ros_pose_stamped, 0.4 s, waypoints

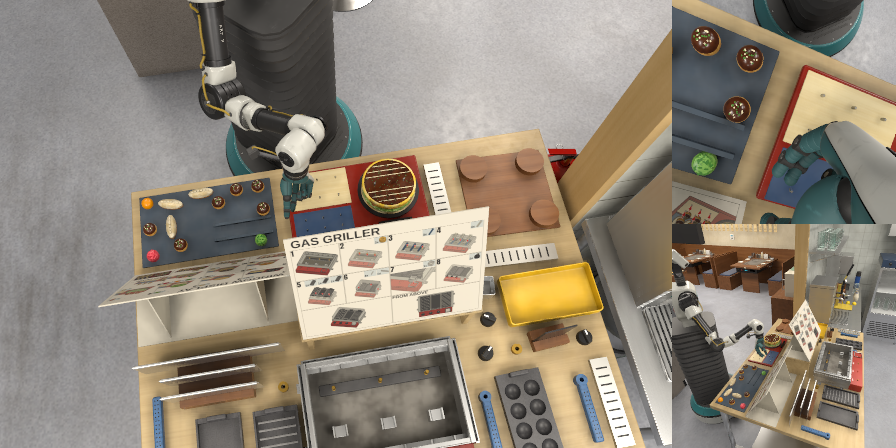R 421 -470 114, 30 -64 -71, -36 61 -70, 33, tips 15 23 124, 23 71 126, 7 71 125, -10 40 66, -21 39 59. Base. Camera 900 -875 1538, -23 29 -93, 81 58 -2
pose: {position: {x: 0.4206, y: -0.4695, z: 0.1136}, orientation: {x: -0.231, y: 0.895, z: -0.375, w: 0.070}}
gripper: {position: 0.0331}
thumb: {thumb_x: 0.0152, thumb_y: 0.0229, thumb_z: 0.1245}
index: {index_x: 0.0233, index_y: 0.0710, index_z: 0.1258}
middle: {middle_x: 0.0068, middle_y: 0.0711, middle_z: 0.1252}
ring: {ring_x: -0.0099, ring_y: 0.0401, ring_z: 0.0659}
little: {little_x: -0.0210, little_y: 0.0389, little_z: 0.0592}
base: {forward: 0.0000, left: 0.0000, turn_left: 0.000}

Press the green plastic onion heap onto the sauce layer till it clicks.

pose: {position: {x: 0.4095, y: -0.4952, z: 0.1008}, orientation: {x: -0.049, y: 0.955, z: -0.288, w: 0.054}}
gripper: {position: 0.0388}
thumb: {thumb_x: 0.0152, thumb_y: 0.0199, thumb_z: 0.1244}
index: {index_x: 0.0233, index_y: 0.0737, index_z: 0.1258}
middle: {middle_x: 0.0068, middle_y: 0.0738, middle_z: 0.1252}
ring: {ring_x: -0.0100, ring_y: 0.0402, ring_z: 0.0652}
little: {little_x: -0.0215, little_y: 0.0390, little_z: 0.0590}
base: {forward: -0.0001, left: -0.0001, turn_left: 0.000}
